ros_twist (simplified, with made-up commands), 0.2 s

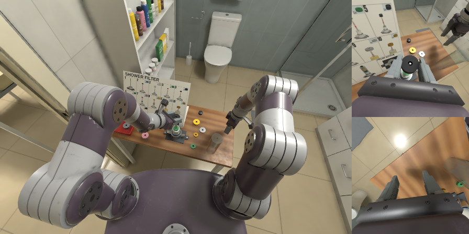R 432 -320 91, 0 0 -100, -77 64 0, 64. L 427 -2 210, 53 -58 -61, -74 -68 0, 43. Base. Head 0 56. Camera 13 -1 828, 56 0 -83, 0 -100 0

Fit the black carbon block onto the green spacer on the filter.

right_twist: {linear: {x: 0.000, y: 0.000, z: 0.000}, angular: {x: 0.00, y: 0.00, z: 0.00}}
right_gripper: {position: 0.064}
left_twist: {linear: {x: -0.004, y: 0.003, z: -0.026}, angular: {x: 0.00, y: 0.00, z: 0.00}}
left_gripper: {position: 0.033}
cmd_vel: {linear: {x: 0.000, y: 0.000}, angular: {z: 0.00}}
head: {pan: 0.00, tilt: 0.00}
